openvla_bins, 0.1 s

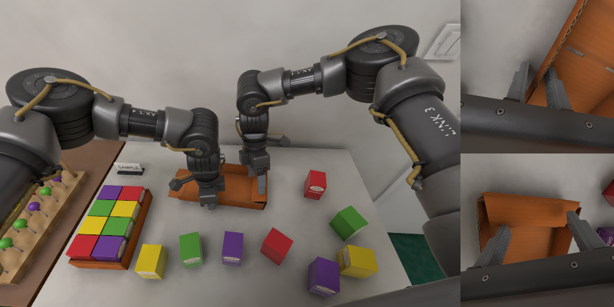R 81 86 633, 9 86 50, 23 47 -85, 80. L -60 149 631, 1 68 74, -9 -73 68, 24. Base. Head -10 47. Camera 583, 0 -68 -73

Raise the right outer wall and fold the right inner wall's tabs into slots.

126 136 128 138 129 133 185 128 125 124 128 128 128 56 128 128 128 128 128
